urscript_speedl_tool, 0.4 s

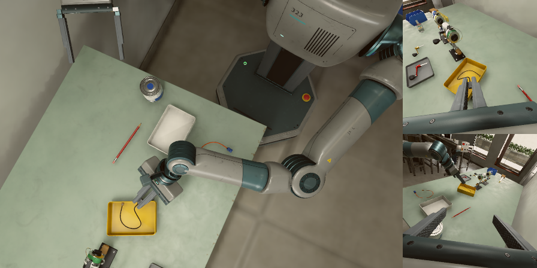R -309 798 370, 4 51 -86, -98 -14 -14, 128. L -200 936 -44, -55 70 -46, -64 0 77, 11. Camera 1053, -1 98 18, 100 1 0

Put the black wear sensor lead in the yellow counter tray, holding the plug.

speedl(in_tool([0.000, 0.000, 0.000, 0.00, 0.00, 0.00]), a=5) # right
rq_move(0) # right
speedl(in_tool([-0.041, -0.043, 0.134, 0.11, -0.23, -0.13]), a=5) # left
rq_move(255) # left
